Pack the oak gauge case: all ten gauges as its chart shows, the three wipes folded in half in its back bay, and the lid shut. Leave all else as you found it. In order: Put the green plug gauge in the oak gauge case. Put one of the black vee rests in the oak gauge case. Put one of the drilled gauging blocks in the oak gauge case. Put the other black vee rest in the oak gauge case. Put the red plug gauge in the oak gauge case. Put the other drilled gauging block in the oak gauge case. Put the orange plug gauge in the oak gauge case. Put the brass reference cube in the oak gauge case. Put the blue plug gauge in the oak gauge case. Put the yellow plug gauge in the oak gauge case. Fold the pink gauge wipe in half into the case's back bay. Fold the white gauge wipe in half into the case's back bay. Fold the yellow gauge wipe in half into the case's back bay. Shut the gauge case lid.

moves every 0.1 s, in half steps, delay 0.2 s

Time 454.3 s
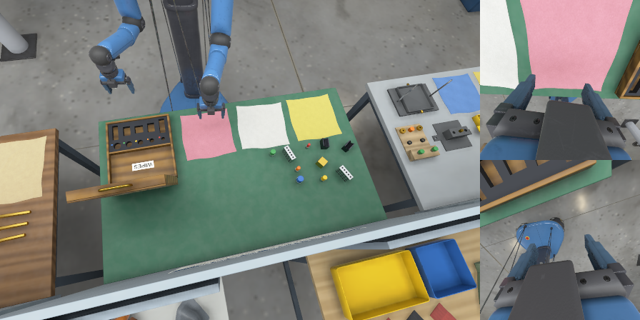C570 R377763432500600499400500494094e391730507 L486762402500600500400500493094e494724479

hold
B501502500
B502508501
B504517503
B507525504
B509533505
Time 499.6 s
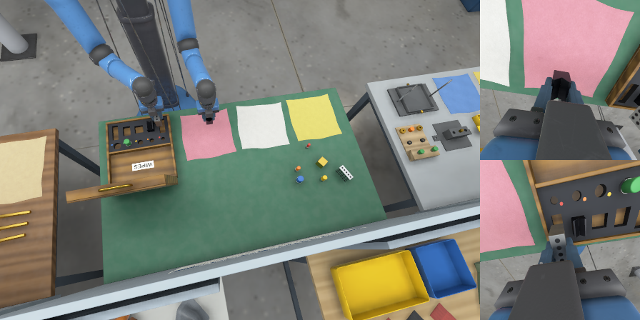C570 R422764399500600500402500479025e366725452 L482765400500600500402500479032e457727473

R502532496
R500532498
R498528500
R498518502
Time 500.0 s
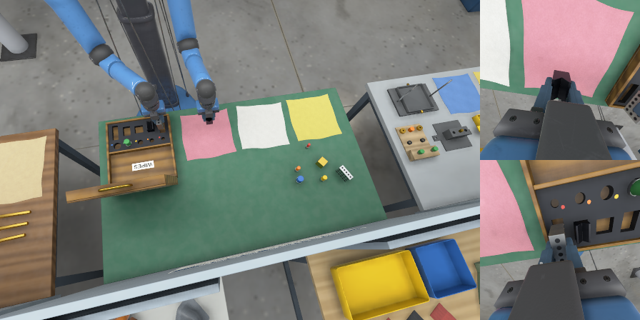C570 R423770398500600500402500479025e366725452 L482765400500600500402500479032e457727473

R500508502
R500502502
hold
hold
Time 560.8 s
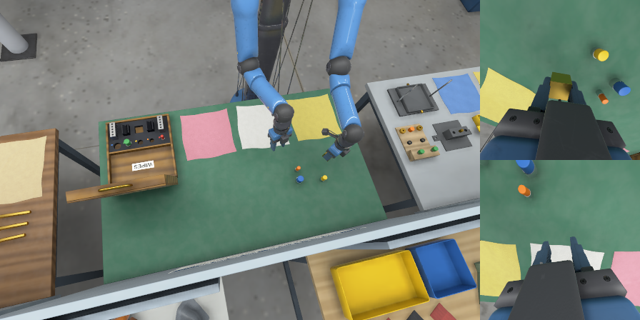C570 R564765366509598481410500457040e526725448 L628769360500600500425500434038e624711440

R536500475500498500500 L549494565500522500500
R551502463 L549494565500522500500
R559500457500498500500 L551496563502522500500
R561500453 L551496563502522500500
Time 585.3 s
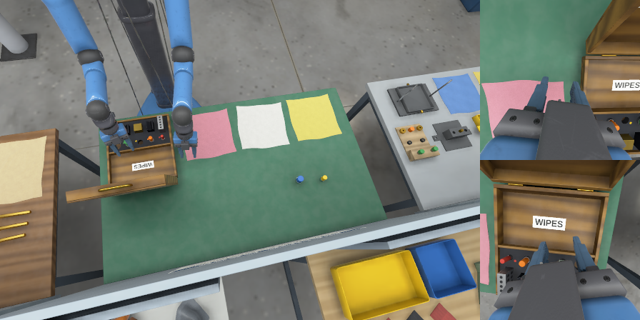C570 R393764355517593467411499453050e355726448 L462765352501594467400500496046e454719451

hold
R500500500
hold
B501503500
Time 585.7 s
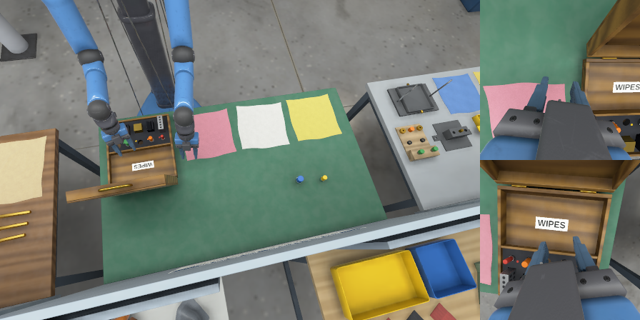C570 R394764355517593466412500453050e355726448 L463765351501594466400500496046e455719450

B502509500
B503517500
B504523500
B506529500
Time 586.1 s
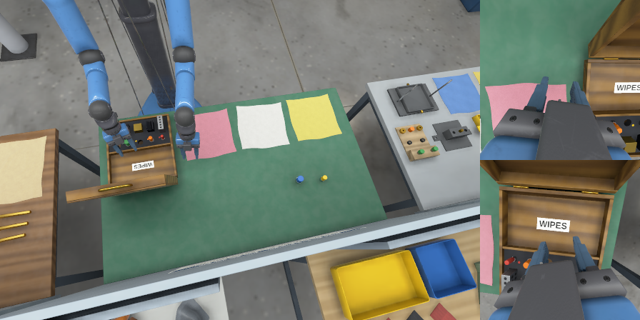C570 R396765355518593466412500453050e357726447 L465765351501594466400500496046e457719450

B508535500
B509541499
B509546499
B510550500
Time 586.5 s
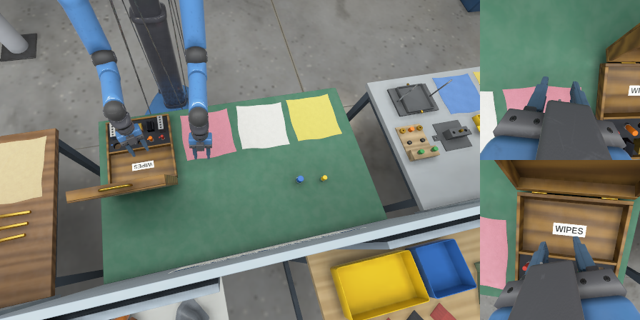C570 R411764355518593466412500453050e370726447 L479765351501594465400500496046e469719450

B511554500
B512559500
B513562500
B513565500
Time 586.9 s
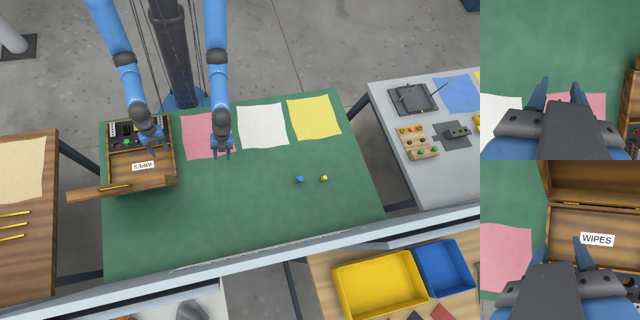C570 R434764355518593466411500454050e392726447 L502765350501594466400500496046e492719450

B514567499
B514568499
B514569500
B514570500
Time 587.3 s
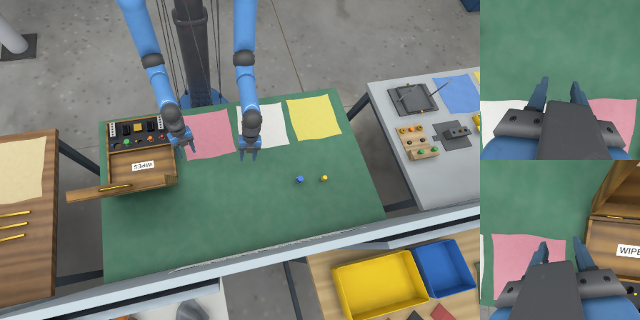C570 R460765354517593466411500454050e421726447 L528765350501594466400500496046e521719449

B514570499
B514569499
B514567500
B514565500
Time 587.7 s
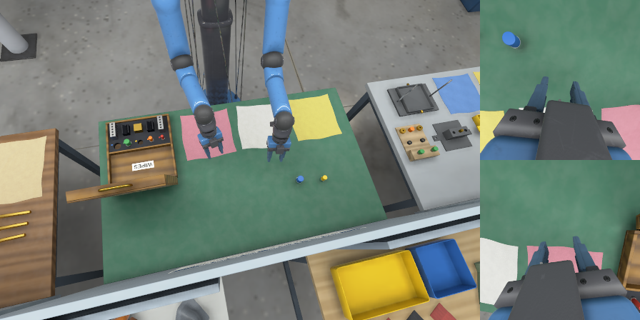C570 R495764354517593466411500454050e453726447 L564765350501594466400500497046e552719449

B513562500
B512559500
B511555500
B510551499
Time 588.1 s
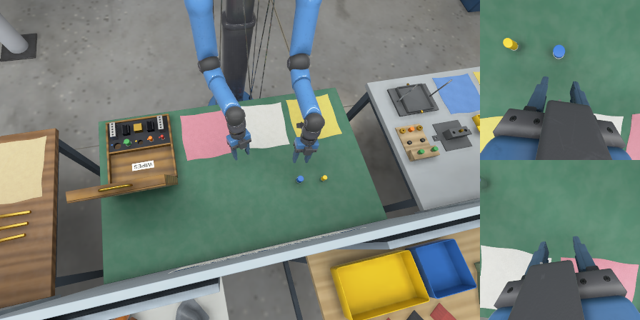C570 R525765354517593466411500454050e482726446 L593765349501594466400500497046e582719449

B509546499
B508541500
B507536500
B506530500
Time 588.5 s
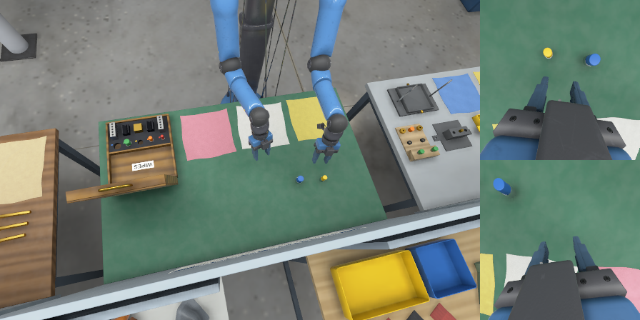C570 R547764354517593466411500454050e506726446 L615765349501594465400499497046e605719448

B505523500
B504516500
B502510500
hold
